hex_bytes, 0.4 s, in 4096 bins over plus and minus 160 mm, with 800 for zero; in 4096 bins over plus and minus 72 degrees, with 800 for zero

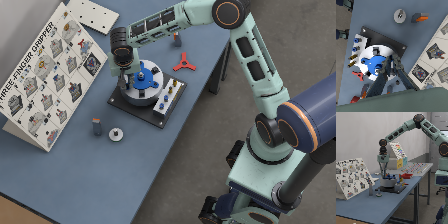R -122 1720 839, 0 100 0, -98 0 -21, 8. Base. Camera 1849, 1 92 39, 100 -1 0

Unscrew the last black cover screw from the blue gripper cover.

8007FB7FE80880155ED52800800800
